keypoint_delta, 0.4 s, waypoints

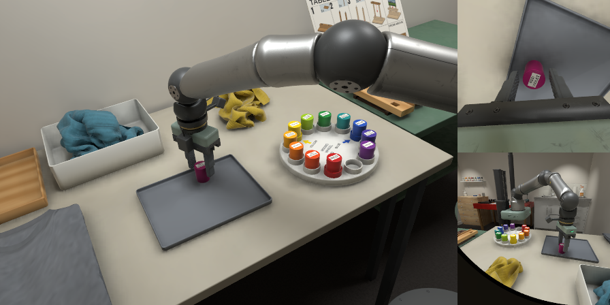R -118 558 699, 1 100 1, 78 0 -62, 50. Base. Camera 1361, -5 60 80, 100 9 0

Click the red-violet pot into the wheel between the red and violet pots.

R500503500500501500500501500 B500500500
